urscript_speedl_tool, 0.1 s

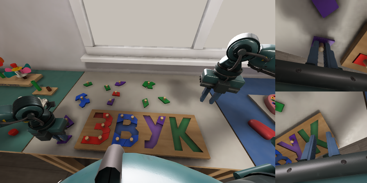R 282 317 288, 0 100 0, 93 0 -36, 24. L -331 466 196, 0 100 -1, 100 0 6, 13. Base. Camera 489, 0 69 73, 100 0 0

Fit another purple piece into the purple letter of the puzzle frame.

speedl(in_tool([0.000, 0.000, 0.000, 0.00, 0.00, 0.00]), a=5) # right
rq_move(200) # right
speedl(in_tool([0.006, 0.031, -0.149, 0.00, 0.01, -0.18]), a=5) # left
rq_move(255) # left
set_base([0.000, 0.000, 0.00])
